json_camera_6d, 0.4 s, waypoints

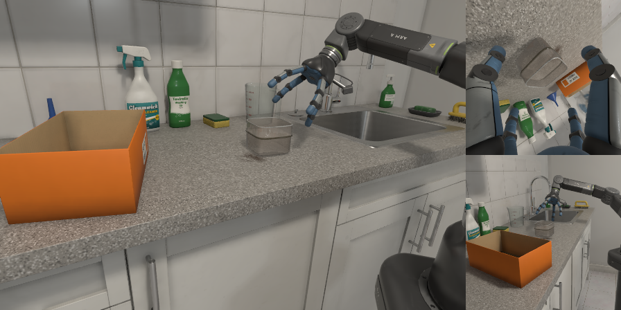R 162 -141 775, -63 77 3, -68 -54 -49, 150, tips 0 -85 147, 85 0 146, 0 85 147, -85 0 146. Camera 262, 2 -94 -35
{"arm": {"position": [0.162, -0.141, 0.775], "rotation": [0.364, 0.332, -0.870, -0.684, -0.539, -0.492], "gripper": 0.150, "thumb": [0.000, -0.085, 0.147], "index": [0.085, 0.000, 0.146], "middle": [0.000, 0.085, 0.147], "ring": [-0.085, 0.000, 0.146]}}

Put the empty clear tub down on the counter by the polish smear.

{"arm": {"position": [0.187, -0.183, 0.770], "rotation": [0.364, 0.328, -0.872, -0.710, -0.508, -0.488], "gripper": 0.150, "thumb": [0.000, -0.086, 0.147], "index": [0.086, 0.000, 0.146], "middle": [0.000, 0.086, 0.147], "ring": [-0.086, 0.000, 0.147]}}
